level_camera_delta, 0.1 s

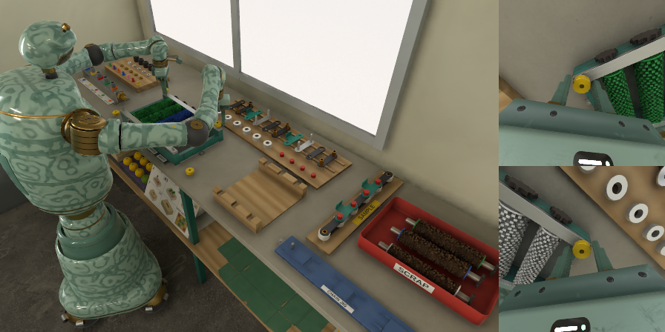R -146 805 1202, 0 100 -1, 100 0 5, 39. L -417 804 1495, 0 100 -1, 6 -1 -100, 39. Base. Camera 888, -1 66 75, 100 2 0

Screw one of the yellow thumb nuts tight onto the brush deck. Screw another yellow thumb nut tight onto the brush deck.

R499500500500478500500 L499501500500477500500 B500500500
